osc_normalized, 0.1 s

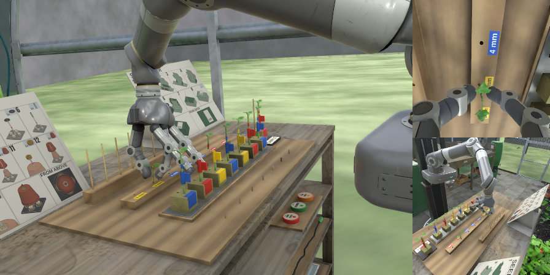R 673 70 64, -8 16 -98, -98 -18 5, 14, tips 0 -20 176, 30 125 157, 0 18 178, -30 125 157. Camera -17 679 381, 62 -74 -26, -78 -62 -8

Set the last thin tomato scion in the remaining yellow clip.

[0.000, 0.000, 0.000, 0.000, 0.000, 0.000, 0.94, 0.000, 0.019, 0.000, 0.000, 0.000, 0.000, 0.000, -0.019, 0.000, 0.000, 0.000, 0.000]
